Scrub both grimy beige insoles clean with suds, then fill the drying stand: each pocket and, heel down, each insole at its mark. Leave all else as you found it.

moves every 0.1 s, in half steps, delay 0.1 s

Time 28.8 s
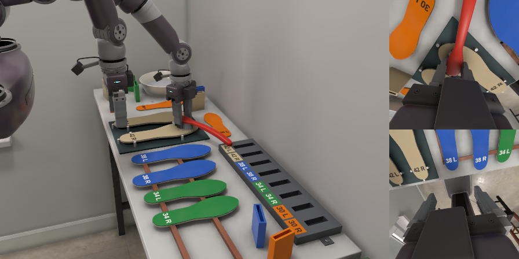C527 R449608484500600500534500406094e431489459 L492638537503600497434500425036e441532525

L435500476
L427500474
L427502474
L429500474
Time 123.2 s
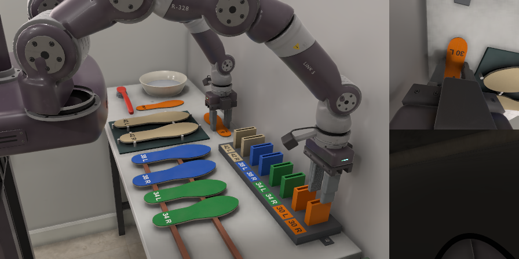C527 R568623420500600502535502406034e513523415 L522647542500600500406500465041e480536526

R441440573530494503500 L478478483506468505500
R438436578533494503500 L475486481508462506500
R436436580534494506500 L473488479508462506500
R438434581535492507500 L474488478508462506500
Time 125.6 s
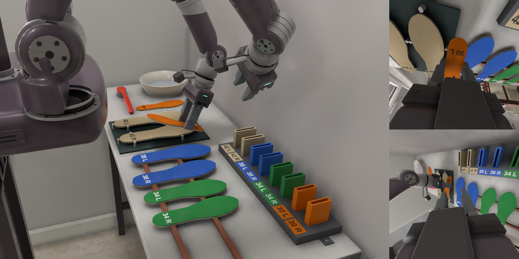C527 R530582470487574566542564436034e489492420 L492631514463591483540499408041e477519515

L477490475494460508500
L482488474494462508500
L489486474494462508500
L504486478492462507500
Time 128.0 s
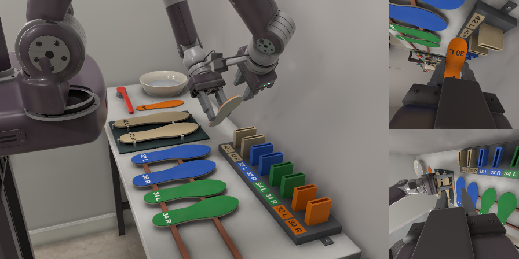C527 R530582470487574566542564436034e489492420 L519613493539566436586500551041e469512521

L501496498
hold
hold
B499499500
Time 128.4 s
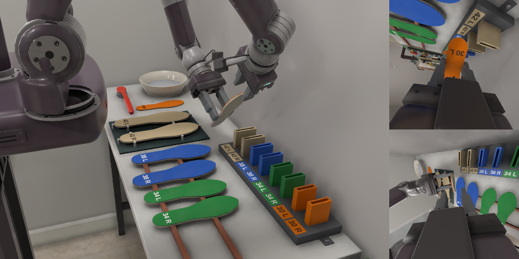C527 R530582470487574566542564436034e489492420 L520613493543565437583500556041e469512520

B493494500
B481486501
B469476502
B461470503
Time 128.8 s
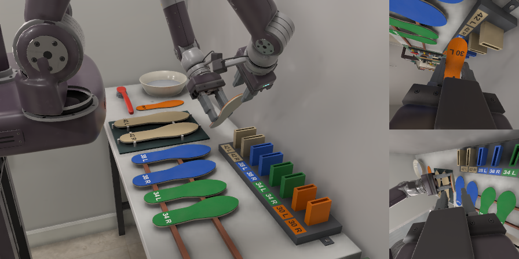C527 R528583468486574566542564436034e487492417 L519613490542564436583500556041e466512517

B458467503
B459469502
B467475502
B479484501
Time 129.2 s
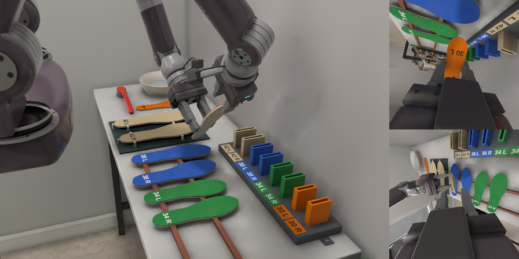C527 R515582448487574566543564437034e475492399 L505612471543565437583499556041e454511499

hold
hold
hold
hold
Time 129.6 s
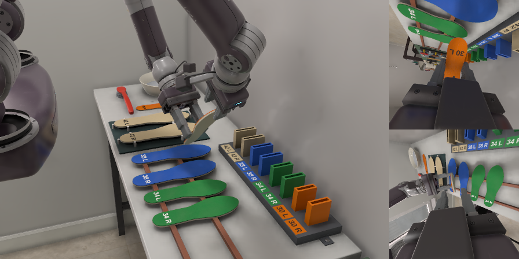C527 R512582443486574566543564437034e472492394 L502613466543565437582499557041e451512494

hold
hold
hold
hold
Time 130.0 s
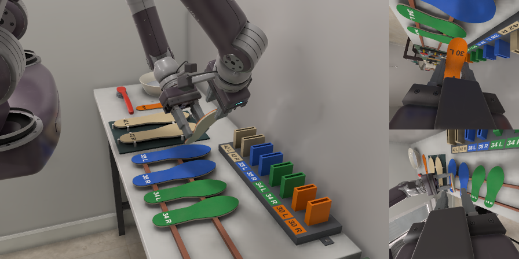C527 R512582444486574566543564437034e472492394 L502613467543565437582500557041e451512494

hold
hold
R489514514501498498500
R481532528503498500500
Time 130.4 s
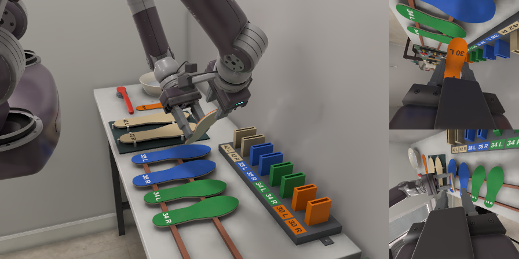C527 R512582444486574566543564437034e472492394 L503613467543565437582500557041e451512494

R480540535
R486538537501500498500
R490536536
R491530528
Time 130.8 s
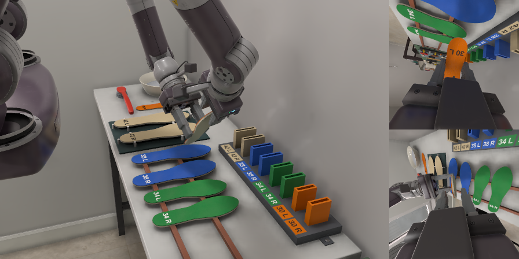C527 R509590451486573567544565438034e474497398 L502613467543565437582500557041e451512494

R493518515
hold
hold
R498498499500500500466
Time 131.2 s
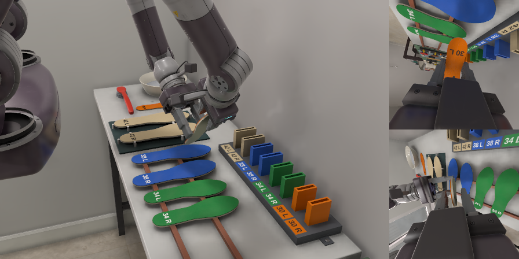C527 R508595455486573567544565438034e475500401 L502613467543565437582500557041e451512494

hold
hold
hold
hold
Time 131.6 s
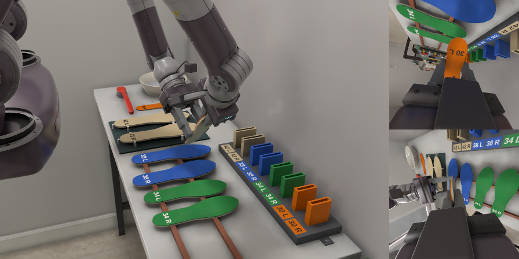C527 R508595455486573567544565438009e475500401 L502613467543565437582500557041e451512494

hold
L498498499500500500514
hold
hold
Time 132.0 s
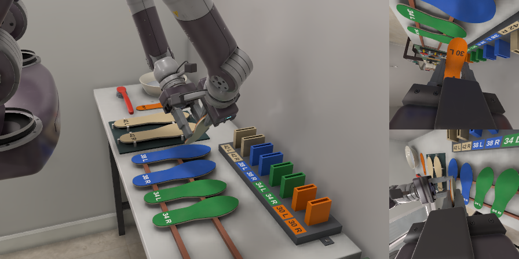C527 R508595455486573567544565438009e475500401 L502613467543565437582500557050e451512494

hold
hold
hold
R517500488495502496500 L487488510503504500500
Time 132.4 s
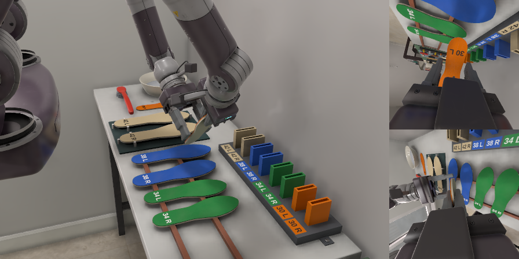C527 R508595455486573567544565438009e475500401 L502613467543565437582500557055e451512494

R538500476489504494500 L478480519504510501500
R563494467482508491500 L478490509510520503500
R581486464475510486500 L482510491514530505500
R589482463471512485500 L485520481516536505500
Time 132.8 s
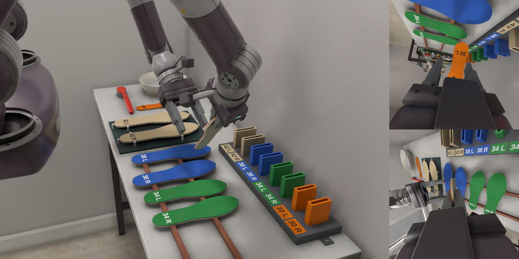C527 R516595451490578562544559432009e477500400 L499611469538567437586498550055e450509495

R592480462469512484500 L486522479516536505500
R593478461471512482500 L485520481516536505500
R590478461471512482500 L483520482516536505509
R590478461469514484500 L483520482518536503500
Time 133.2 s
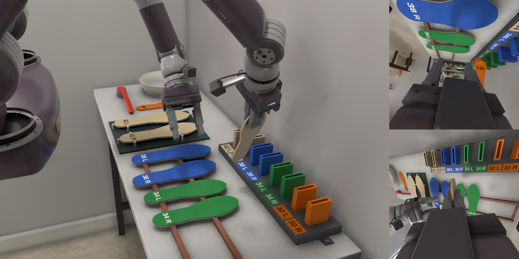C527 R535591443503590544544539419009e480498400 L496615465519576437597498526055e454510491

R590476461469514484500 L485520483518534503500
R590476461471512482500 L485520483518534503500
R584480463471512482500 L488518483517536501500
R559496472475510486500 L488520483517536498500
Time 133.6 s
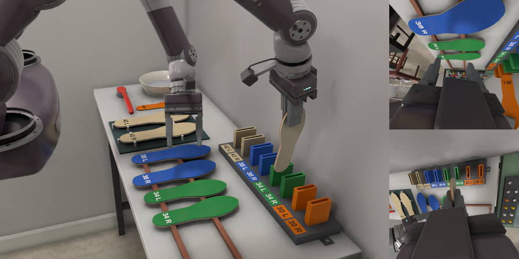C527 R552587436515595526539518410009e486501402 L494619462503583444600498503064e458512486

R531510483482508491500 L487520485516534495500
R509510494 L487518485518534493500
R500502500497500498500 L488518486518536493500
L489518484516536495500
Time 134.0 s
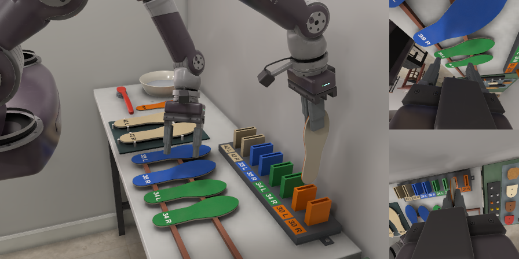C527 R563587431524597510534501406009e489506405 L491625458491590457596498474064e460513479

L491518486516536495500
L491520486515534494500
L491520486516534492500
L488518486514536491500
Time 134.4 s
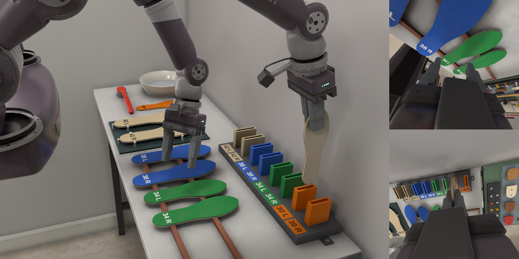C527 R563588431524597509534501406009e489506405 L490629455485595471586499449064e461515472

L491518486511536489500
L492518484511536486500
L492518484511534486500
L494518485511534486500
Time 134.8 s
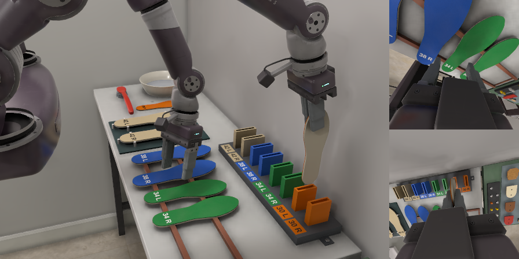C527 R563588431524597509534501406009e489506405 L488633452487598484570498428064e461516464

L494518485511534486500
L494516485511536486500
L494516485510534487500
L495514486507528488500
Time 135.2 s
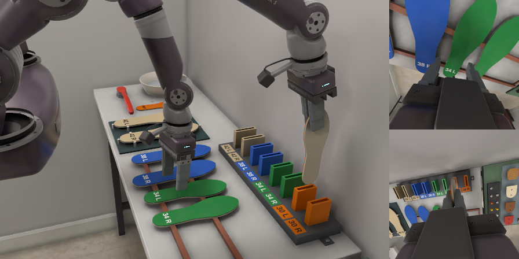C527 R563588431524597509534501406009e489506405 L487637448494600495548499413064e460518458

L496510489504520491500
L496504495504512495500
hold
hold
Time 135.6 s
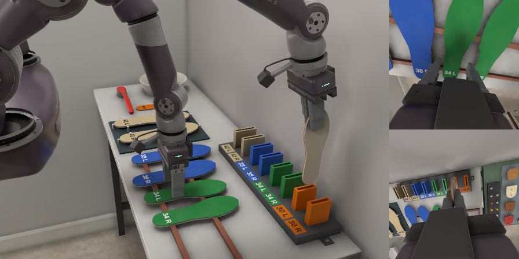C527 R563588431524597510534501406009e489506405 L487640446500600500534500406064e459519454

hold
hold
hold
R496498502 L498498503
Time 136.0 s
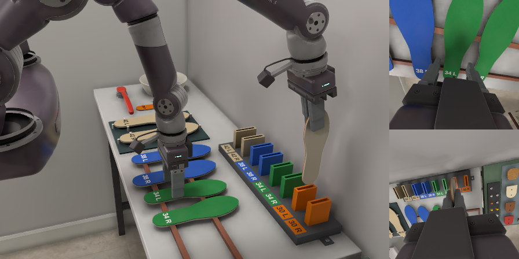C527 R563588431524597509534501406009e489506405 L487640446500600500534500406064e459519454

hold
hold
hold
R490500500
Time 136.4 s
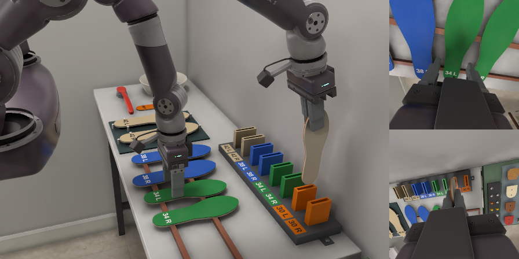C527 R563588431524597509534501406009e489506405 L487640446500600500534500406064e459519454

R486504499497502500500
R488506499 L497498500
R494506501
R497510500
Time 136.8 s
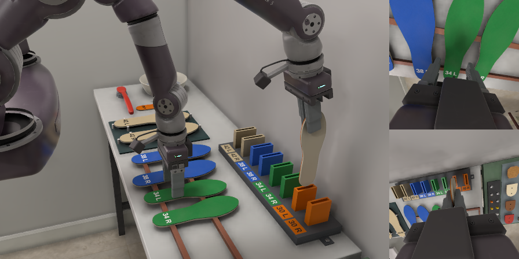C527 R562589431524597508534500406009e488506405 L487640446500600500534500406064e459519454

R499512502
R497514500
R497512500
R497508500
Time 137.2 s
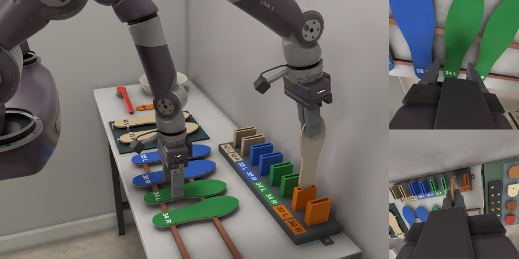C527 R562592431524597508534500406009e489507405 L487640446500600500534500406064e459519454

hold
hold
hold
R496514502
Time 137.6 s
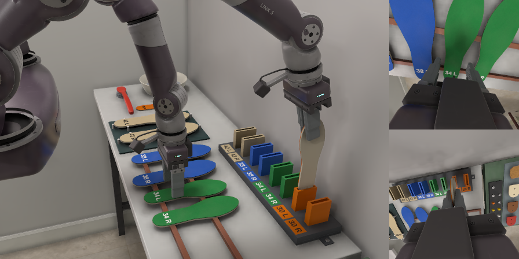C527 R562593431524597508534500406009e489508405 L487640446500600500534500406064e459519454

R496534502
R497546500
R497548500
R497538500
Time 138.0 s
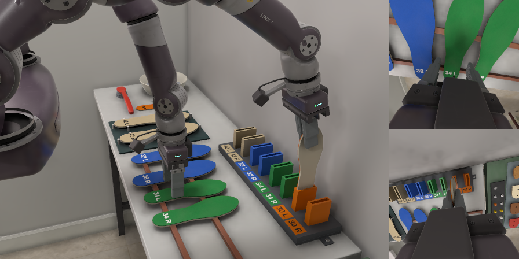C527 R562599431524597508534500406009e490511406 L487640446500600500534500406064e459519454

R496526499
R496514499
R497508500
hold
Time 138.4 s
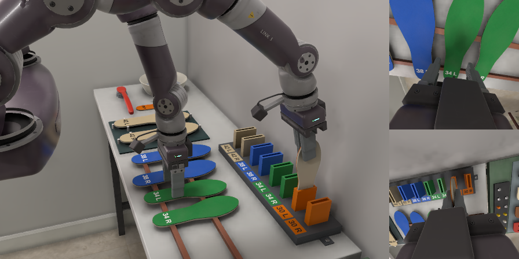C527 R562606431524597508534500406009e491515406 L487640446500600500534500406064e459519454

hold
R497500500500500500519
hold
hold
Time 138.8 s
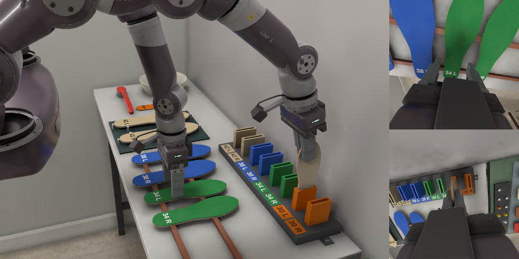C527 R562606431524597508534500406009e492516406 L487640446500600500534500406064e459519454

R497496500
hold
hold
hold
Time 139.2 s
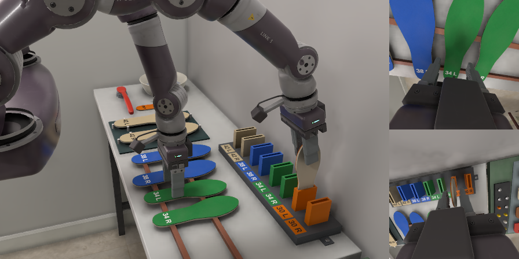C527 R562607431524597508534500406028e492516406 L487640446500600500534500406064e459519454

R493478500 L496512502
R487456497 L496526502500498500500
R484442498 L496530502
R482440497 L498524503498500499478
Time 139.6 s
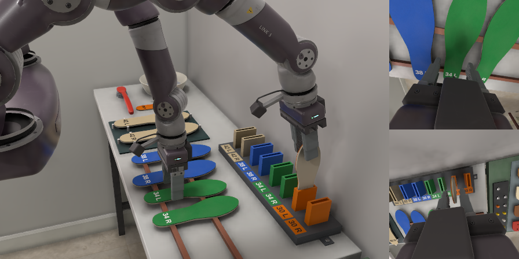C527 R561602430524597508534500406028e490512406 L487643447499600500534500406064e459521454

R485444496 L499514502
R487452497 L497504500
R491472498
hold
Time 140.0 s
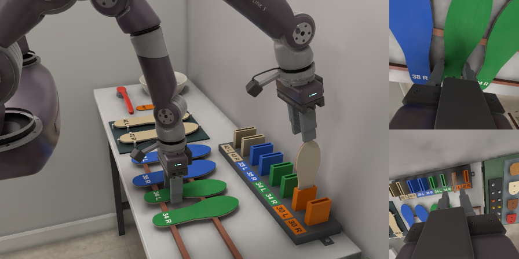C527 R558591429524597508534500406028e486503405 L487646447500600499534500406046e460524454

L497500500500500500495
hold
hold
hold
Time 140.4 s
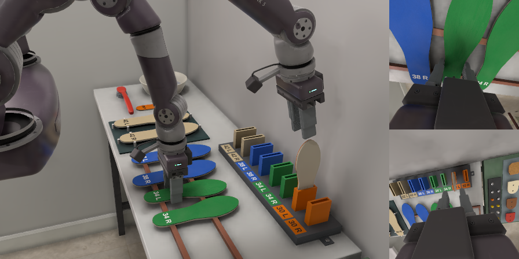C527 R558590429524597508534500406028e486503404 L487646447499600499534500406046e460524454

L497472500
L499442502501500498500
L505414504501504496500
L510404510500510493500
